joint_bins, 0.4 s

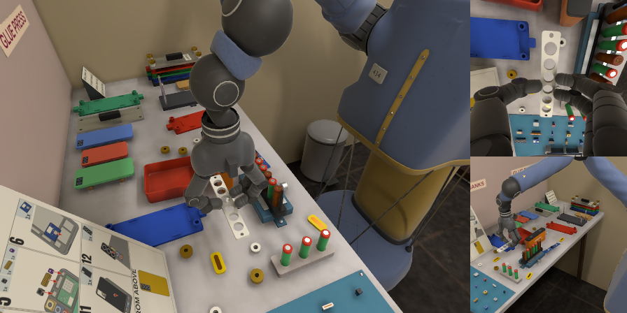R joints 128 -2 -119 89 -61 39 1, 736 189 97, -2 0 -100, -100 0 2, 19, tips 0 -22 159, 15 19 160, -15 19 160. Torso joints 490. Camera 842 524 530, -26 -70 -66, -93 37 -2

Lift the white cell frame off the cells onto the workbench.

113 124 121 129 137 112 133 7 128 128 128 128 128 128 128 128 128 128
